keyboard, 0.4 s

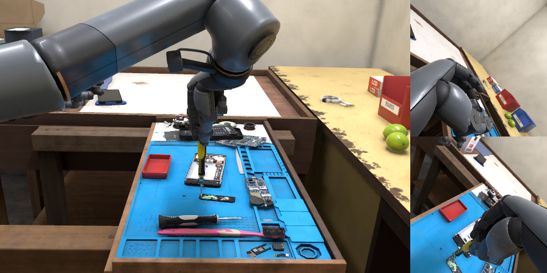R 1 227 606, -2 100 8, -28 -8 96, 4, tips 16 35 123, 24 56 125, 6 54 125, -14 43 56. L -221 193 743, 100 2 -5, -6 5 -100, 43, tips 17 -17 124, 26 -76 125, 6 -76 125, -13 -40 67. Camera 353, 1 36 93, 100 -3 0

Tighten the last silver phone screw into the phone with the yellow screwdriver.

R> r3 x4
